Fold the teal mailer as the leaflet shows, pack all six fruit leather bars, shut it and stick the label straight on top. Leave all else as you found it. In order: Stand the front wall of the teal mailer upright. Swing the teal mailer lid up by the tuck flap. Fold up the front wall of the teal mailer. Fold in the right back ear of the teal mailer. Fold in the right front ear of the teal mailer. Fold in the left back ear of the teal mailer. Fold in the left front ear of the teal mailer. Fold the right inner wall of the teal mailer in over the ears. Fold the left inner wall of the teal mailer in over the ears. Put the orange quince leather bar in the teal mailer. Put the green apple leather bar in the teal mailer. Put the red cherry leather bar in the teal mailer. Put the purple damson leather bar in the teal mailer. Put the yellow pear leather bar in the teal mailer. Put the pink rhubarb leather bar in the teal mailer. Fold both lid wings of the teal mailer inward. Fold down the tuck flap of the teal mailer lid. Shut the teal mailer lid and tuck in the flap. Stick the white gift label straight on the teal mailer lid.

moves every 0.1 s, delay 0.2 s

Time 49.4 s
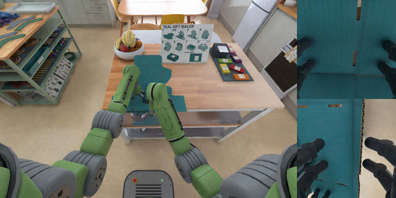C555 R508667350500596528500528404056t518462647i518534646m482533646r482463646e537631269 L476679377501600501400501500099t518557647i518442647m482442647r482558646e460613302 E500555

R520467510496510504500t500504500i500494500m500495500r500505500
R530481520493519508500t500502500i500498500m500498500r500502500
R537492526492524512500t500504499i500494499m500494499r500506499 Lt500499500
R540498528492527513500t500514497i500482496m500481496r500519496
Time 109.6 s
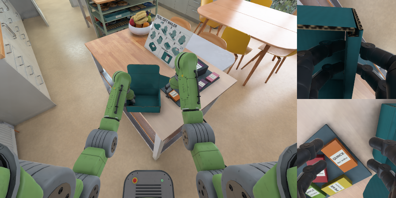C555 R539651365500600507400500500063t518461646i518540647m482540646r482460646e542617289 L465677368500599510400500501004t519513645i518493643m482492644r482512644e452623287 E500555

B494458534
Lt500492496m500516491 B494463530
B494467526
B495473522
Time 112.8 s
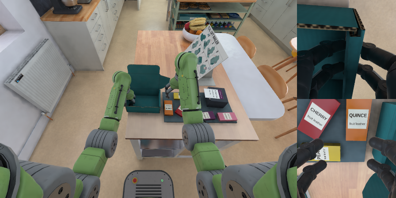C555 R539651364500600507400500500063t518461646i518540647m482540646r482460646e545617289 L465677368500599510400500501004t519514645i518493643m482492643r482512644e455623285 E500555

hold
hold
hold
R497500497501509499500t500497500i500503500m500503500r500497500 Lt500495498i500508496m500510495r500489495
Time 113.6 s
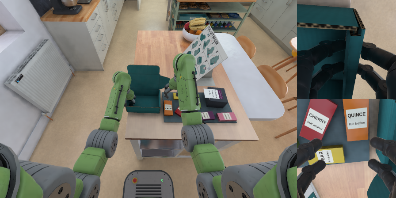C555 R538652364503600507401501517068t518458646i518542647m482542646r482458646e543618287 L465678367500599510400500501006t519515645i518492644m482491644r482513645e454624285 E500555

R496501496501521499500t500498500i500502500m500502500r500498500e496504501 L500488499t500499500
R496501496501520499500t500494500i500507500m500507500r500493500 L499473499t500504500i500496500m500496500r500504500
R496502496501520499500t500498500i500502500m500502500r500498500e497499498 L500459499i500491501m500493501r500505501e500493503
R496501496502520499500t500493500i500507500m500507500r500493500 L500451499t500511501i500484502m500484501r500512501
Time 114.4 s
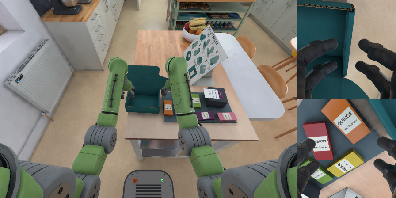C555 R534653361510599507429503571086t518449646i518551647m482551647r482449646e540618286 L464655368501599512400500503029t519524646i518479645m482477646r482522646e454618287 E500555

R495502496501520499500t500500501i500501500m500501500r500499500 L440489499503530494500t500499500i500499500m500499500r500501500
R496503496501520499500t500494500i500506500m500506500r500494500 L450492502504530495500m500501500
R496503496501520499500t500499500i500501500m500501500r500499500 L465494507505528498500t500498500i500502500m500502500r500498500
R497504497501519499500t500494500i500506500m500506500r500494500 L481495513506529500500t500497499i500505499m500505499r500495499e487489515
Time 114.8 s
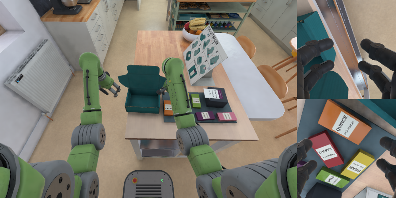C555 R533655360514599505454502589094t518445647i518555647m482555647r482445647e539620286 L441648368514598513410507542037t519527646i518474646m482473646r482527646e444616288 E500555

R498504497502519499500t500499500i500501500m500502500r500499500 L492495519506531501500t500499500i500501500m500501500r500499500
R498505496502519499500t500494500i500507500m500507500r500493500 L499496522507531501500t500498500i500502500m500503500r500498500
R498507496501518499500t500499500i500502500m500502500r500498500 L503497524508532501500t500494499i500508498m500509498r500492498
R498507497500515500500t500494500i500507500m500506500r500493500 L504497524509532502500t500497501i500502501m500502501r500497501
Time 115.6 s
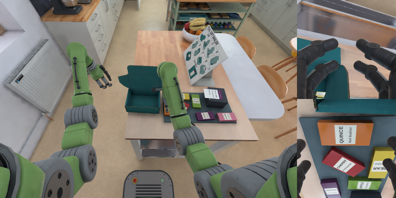C555 R531661358517598500501500600115t518434647i518565647m482565647r482434647e537624287 L435646384526596513475494597024t519521646i518480646m482480646r482520646e435610304 E500555

R501505499 Lt500499500i500501500m500501500r500499500
Lt500502501i500496501m500496501r500504501
L502498497
L502498498501500500500
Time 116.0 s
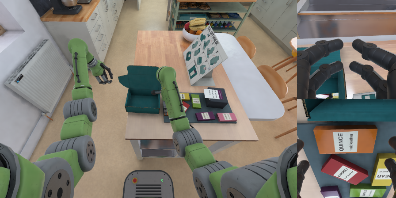C555 R530667357517598499504500600120t518432647i518568647m482568647r482432647e537628286 L435646390528595512501487599014t519516645i518486645m482487645r482514645e434606309 E500555

Li500498501m500498501r500502501
R501499499
R501498499
hold
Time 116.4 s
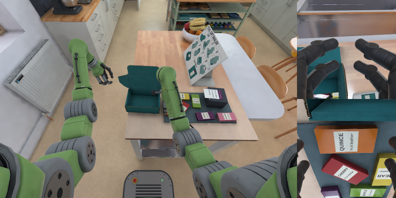C555 R530667358517598499504500600120t518432647i518568647m482568647r482432647e537628287 L436646390528595513501486599023t519519646i518481646m482481646r482519646e434607310 E500555

R501499499
hold
hold
R501511498
R500522498
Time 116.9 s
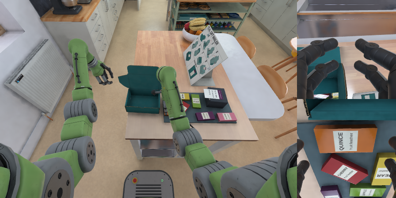C555 R530667358517598499504500600120t518432647i518568647m482568647r482432647e537628287 L436646390528595513501486599023t519519646i518480647m482480647r482520647e434607309 E500555

R500526498e501510497
R500522499e501506496
R501514498
hold
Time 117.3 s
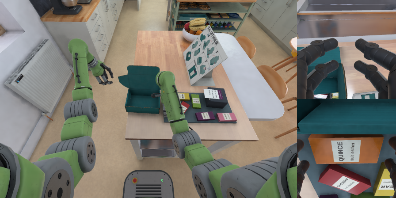C555 R530676358518598499504501600120t518432647i518568647m482568647r482432647e537632285 L436646390528595513501487599023t519519646i518480647m482480647r482520647e434607309 E500555

R501499499501501500500
hold
hold
Rt500503500i500498500m500498500r500502500
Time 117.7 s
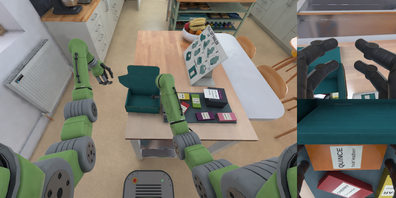C555 R530678358518598499505500600120t518432647i518568647m482568647r482432647e538633285 L436646390528595513501486599023t519519646i518480647m482480647r482520647e434607309 E500555

Rt500505500i500493500m500492500r500508500
Rt500505500i500491500m500490500r500509500
Ri500497500m500496500r500504500
Rt500502500m500501500r500499500
Rt500498500i500499500m500499500r500502500
Rt500506502i500486502m500485502r500515502
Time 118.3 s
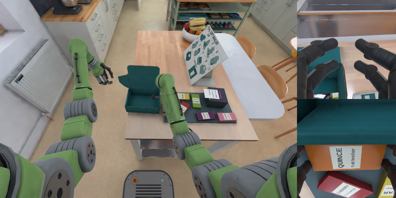C555 R530678358518598499505500600109t518437647i518562647m482562647r482437647e538633284 L436646390528595513501487599023t519519646i518480647m482480647r482520647e434607309 E500555

Rt500516502i500473501m500472501r500528501
R500497498t500523502i500464500m500463500r500537500
R501484498m500465499
R501470499
R501464499i500467499r500537500
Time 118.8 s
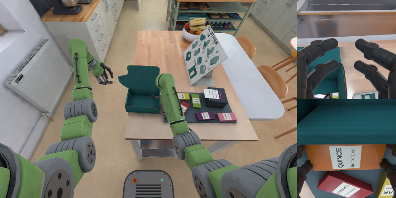C555 R530678357517598499505500600104t518439647i518559647m482559647r482439647e538632284 L436646390528595513501487599023t519519646i518480647m482480647r482520647e434607309 E500555

R500467499
R500478499
hold
Re500492501 Le500500502
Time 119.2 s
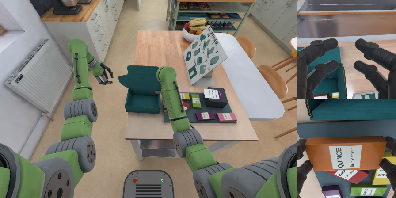C555 R530665357517598500505499600104t518439648i518559647m482559647r482439647e537627286 L436646390528595513501487599023t519519646i518480647m482480647r482520647e434607309 E500555

hold
hold
hold
R498488500500497500500
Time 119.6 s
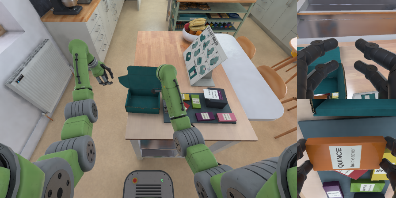C555 R530664357518598499505500600104t518439648i518559647m482559647r482439647e537624286 L436647390528595513501487599023t519519646i518480647m482480647r482520647e434608309 E500555

R494478501500492500500
R484480505500480500500
R473490508500469500500
R466495511500463500500
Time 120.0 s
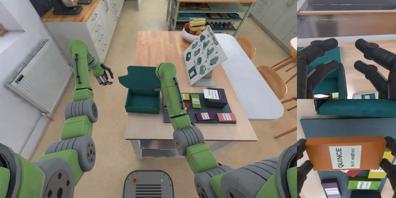C555 R529660358518598500499500600104t518439648i518559647m482559647r482439647e537622286 L436647390528595513501486599023t519519646i518480647m482480647r482520647e434608309 E500555

R465498512500461500500
R465499512500460501500
R465499512501460501500
R465499511501460501500
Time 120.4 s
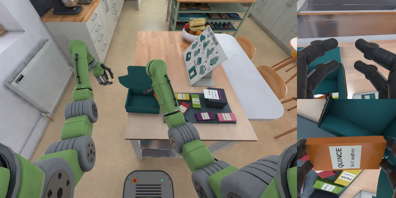C555 R516657363516598508450501587104t518439648i518559647m482559647r482439647e531620289 L436647390528595513501486599023t519519646i518480647m482480647r482520647e434608309 E500555

R466499511501460501500 L501499498
R467501511501462501500
R470505512501465501500
R481518511500476500500
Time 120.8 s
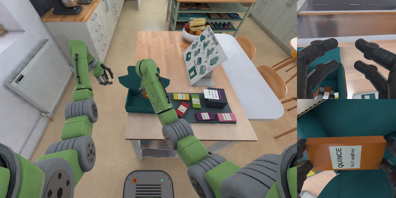C555 R500658369508599515410501544104t518439648i518559647m482559647r482439647e526619292 L436647390528595513501486599023t519519646i518480647m482480647r482520647e434608309 E500555

R492531509500488500500
R499539507
R502539506
R503532504
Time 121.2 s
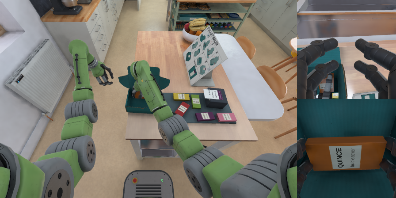C555 R491663374503599516400501509104t518439648i518559647m482559647r482439647e523618295 L436647390528595513501486599023t519519646i518480647m482480647r482520647e435608309 E500555

R502522501t500516502i500475501m500474501r500528502
R502511499t500505501i500491501m500491501r500509501
R502503498501500501500t500499500i500501500m500501500r500499500
Rt500499500i500501500m500501500r500499500
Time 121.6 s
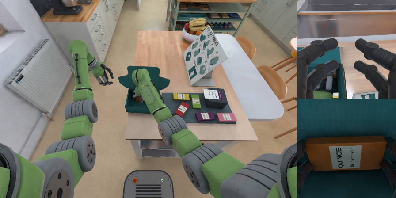C555 R491679376502599516400501508104t518439648i518559647m482559647r482439647e523621296 L436647390528595513501486599023t519519646i518480647m482480647r482520647e434608309 E500555

Rt500499500i500502500m500502500r500499500
Rt500498500i500502500m500502500r500498500
Rt500497500i500503500m500503500r500497500
hold
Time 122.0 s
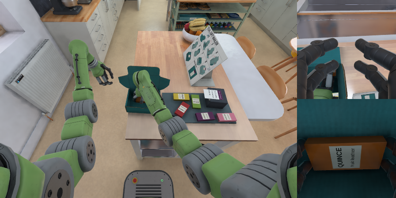C555 R491680376501599517400500508109t518436647i518561647m482561647r482437646e523622296 L436647390528595513501486599023t519519646i518480647m482480647r482520647e434608309 E500555

Ri500502500m500503500
Ri500502500
Rm500502500
Rt500500499
Ri500501499
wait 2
R501485498
R501469496
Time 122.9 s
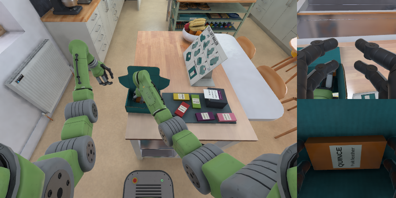C555 R491680376501599517400500508117t518433646i518566647m482566647r482434646e523622296 L436647390528595513501486599023t519519646i518480647m482480647r482520647e434608309 E500555

R502454495
R507450492500497500500
R525462488499487499500
R545481484497477498500i500501500r500499500
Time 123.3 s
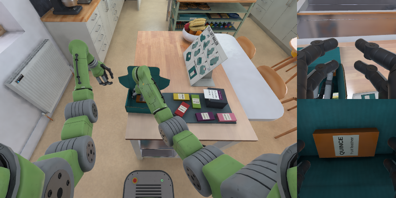C555 R491672375501598517400500508117t518433646i518566646m482566647r482434646e523620295 L436647390528595513501487599023t519519646i518480647m482480647r482520647e434608309 E500555

R558493482497470497500
R564498482497468497500
R565499481497467497500
R565499482496466497500m500501499
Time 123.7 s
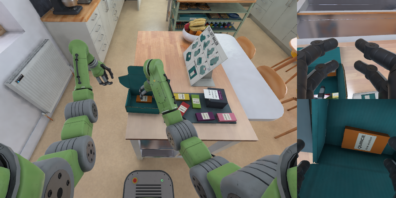C555 R507658370498599516402502478118t518433646i518567646m482566647r482433646e532621290 L436647390528595513501487599023t519519646i518480647m482480647r482520647e435608309 E500555

R564499484496466497500m500501499
R564499488497467497500m500501500
R563499496497468497500
R562500504497468497500t500499500i500501500
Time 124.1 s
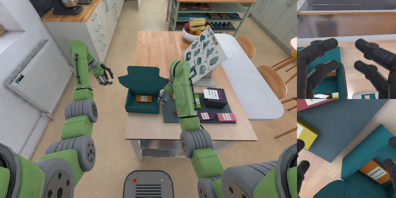C555 R530658363495599511421503439118t518433646i518567646m482567647r482433646e544620283 L436647390528595513501487599023t519519646i518480647m482480647r482520647e434608310 E500555

R561499515497469497500
R559500523498471497500
R550505523499476497500
R538513518499481498500
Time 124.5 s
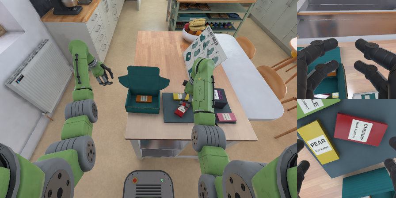C555 R560658364494600503463501407120t518432646i518568646m482568647r482433646e553614288 L436647391528595513501486599023t519519646i518480647m482480647r482520647e434608310 E500555

R521521509500490499500
R507524502501497499500
R501517498
hold
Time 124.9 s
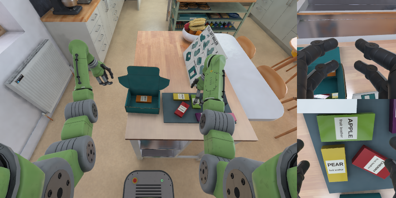C555 R576664371495600499490499400120t518432646i518568646m482568647r482433646e560609297 L435647390528595513501486599023t519519646i518480647m482480647r482520647e434608309 E500555

hold
hold
hold
hold
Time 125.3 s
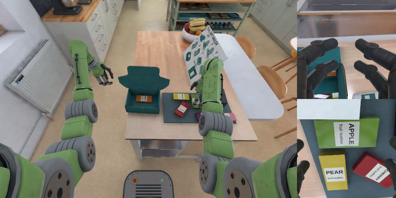C555 R577668372496600500490500400120t518432646i518568646m482568647r482433646e561612297 L436647390528595513501486599023t519519646i518480647m482480647r482520647e434608309 E500555

R499499499
hold
hold
hold
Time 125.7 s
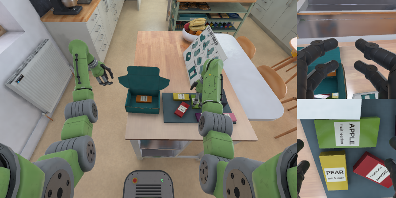C555 R577668372496600500490500400120t518432646i518568646m482568647r482433646e560612296 L436647390528595513501487599023t519519646i518480647m482480647r482520647e434608309 E500555

R502508498e501508501 Le500503503
R504516497
R505518496
R505515498
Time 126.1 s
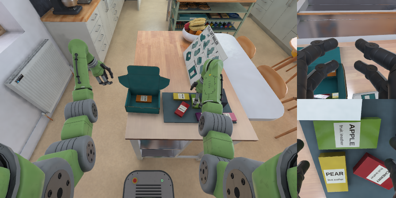C555 R577669372496600500490500400120t518432646i518568646m482568647r482433646e560612297 L436646390528595513501486599023t519519646i518480647m482480647r482520647e434608310 E500555

R505516498
R504514498
R502508498
R501502498
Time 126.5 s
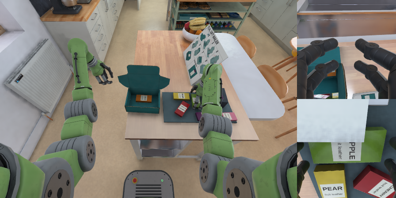C555 R579676371496600500490499400120t518432646i518568646m482568647r482433646e561615296 L436645390528595513501486599023t519519646i518480647m482480647r482520647e434607310 E500555

hold
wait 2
Rt500506500i500494500m500495500r500506500
hold
Ri500494500m500495500
